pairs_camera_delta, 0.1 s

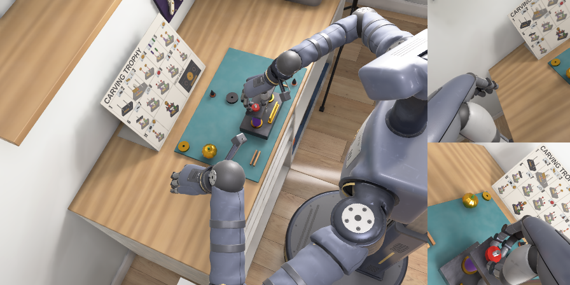R 143 -126 1353, 12 46 88, -99 6 10, 17, tips 16 29 124, 25 64 126, 5 58 124, -10 43 56, -22 41 51. L -33 114 1025, 14 45 88, 90 32 -30, 96, tips 15 12 123, 21 -106 124, 4 -106 125, -13 -107 122, -28 -104 102. Base. Camera 2114, -13 -45 -88

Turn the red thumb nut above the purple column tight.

R: position x=+0 y=+2 z=-2 rotation rx=-0.2 ry=+0.0 rz=+0.0 grip=+3 thumb thumb_x=-5 thumb_y=-2 thumb_z=+0 index index_x=+0 index_y=+2 index_z=+0 middle middle_x=+0 middle_y=+5 middle_z=+1 ring ring_x=+0 ring_y=+0 ring_z=+0 little little_x=+1 little_y=+0 little_z=+0 | L: position x=+0 y=+1 z=+0 rotation rx=+0.1 ry=+0.0 rz=+0.0 | base forward=+0 left=+0 turn_left=+0.0
